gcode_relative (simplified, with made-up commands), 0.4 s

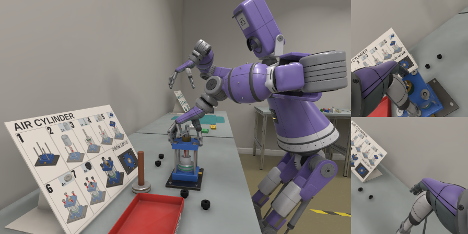R 496 -80 338, 0 0 -100, 100 0 0, 96, tips 15 -12 123, 21 106 124, 4 106 125, -13 107 122. L 482 284 141, 0 0 -100, -98 17 0, 84, tips 15 3 125, 24 -96 126, 6 -96 125, -10 -43 56. Base. Camera 505 1025 350, 2 -99 -16, -100 -2 0

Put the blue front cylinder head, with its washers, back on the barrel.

T2 G91 G1 X0.1 Y0.4 Z-9.2 A0.0 B0.0 C0.0 S69.3
